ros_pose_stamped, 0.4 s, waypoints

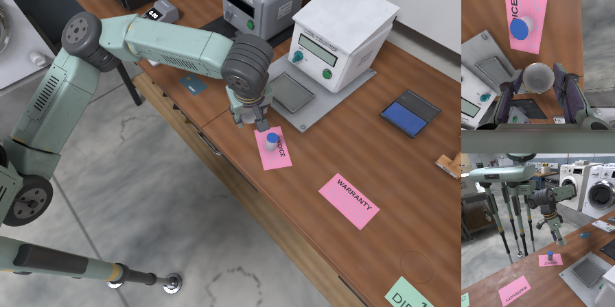R 481 -492 977, 32 -4 -95, -38 91 -17, 54. Camera 69 -492 1524, 47 7 -88, 8 -100 -3
pose: {position: {x: 0.4809, y: -0.4922, z: 0.9769}, orientation: {x: -0.203, y: 0.966, z: -0.055, w: 0.153}}
gripper: {position: 0.0541}

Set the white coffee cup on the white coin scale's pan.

pose: {position: {x: 0.5224, y: -0.5228, z: 0.9766}, orientation: {x: -0.383, y: 0.911, z: -0.148, w: 0.021}}
gripper: {position: 0.0402}
